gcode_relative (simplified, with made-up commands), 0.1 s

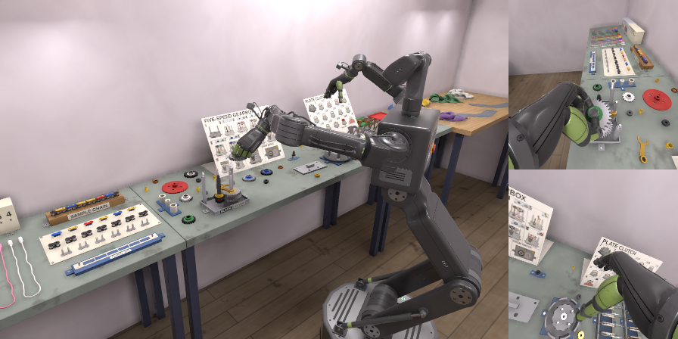R 456 -432 323, 9 15 -98, 86 -51 0, 96, tips 15 -12 123, 21 106 124, 4 106 125, -13 107 122, -28 104 102. L 610 236 208, 50 -2 -87, -2 -100 0, 10, tips 18 -29 107, 18 -64 108, 6 -45 63, -11 -43 56, -22 -42 51. Base. Camera -148 1351 769, 47 -78 -42, -86 -52 -1

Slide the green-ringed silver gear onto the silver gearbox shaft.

T1 G91 G1 X0.1 Y0.4 Z0.1
T2 G91 G1 X6.9 Y9.1 Z-7.2 A0.0 B0.1 C0.8 S0.0
